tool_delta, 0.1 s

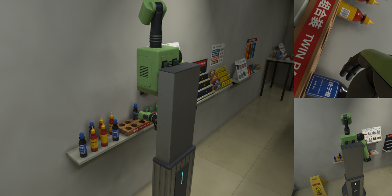R -49 737 1565, -29 16 94, -94 -21 -26, 64, tips 15 7 124, 24 86 125, 6 86 125, -10 40 65. Base. Camera 844, 1 36 93, 100 -2 0

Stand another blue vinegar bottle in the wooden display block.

R494489497498514512501t500500500i500500500m500500500r500500500 B500500500
